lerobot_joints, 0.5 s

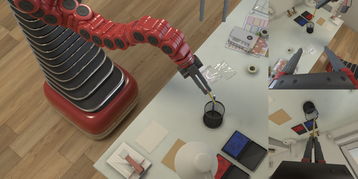R joints -34 24 14 15 4 -31 38, 822 -11 258, 65 3 -76, 33 89 31, 6. L joints 79 29 -33 9 37 -36 139, 663 253 296, 32 -56 -77, -73 -66 17, 80. Torso joints 613. Camera 1178 -673 1530, -38 34 -86, 76 64 -9
{"right_j1.pos": -33.9, "right_j2.pos": 23.7, "right_j3.pos": 14.5, "right_j4.pos": 15.3, "right_j5.pos": 4.3, "right_j6.pos": -31.2, "right_j7.pos": 38.0, "right_grip.pos": 8, "left_j1.pos": 78.9, "left_j2.pos": 28.9, "left_j3.pos": -33.4, "left_j4.pos": 9.1, "left_j5.pos": 36.5, "left_j6.pos": -35.7, "left_j7.pos": 139.4, "left_grip.pos": 100, "t1.pos": 613.4}

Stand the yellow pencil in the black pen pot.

{"right_j1.pos": -36.8, "right_j2.pos": 25.8, "right_j3.pos": 13.7, "right_j4.pos": 12.6, "right_j5.pos": -5.0, "right_j6.pos": -30.7, "right_j7.pos": 28.5, "right_grip.pos": 8, "left_j1.pos": 78.9, "left_j2.pos": 28.9, "left_j3.pos": -33.4, "left_j4.pos": 9.1, "left_j5.pos": 36.5, "left_j6.pos": -35.7, "left_j7.pos": 139.4, "left_grip.pos": 100, "t1.pos": 613.3}
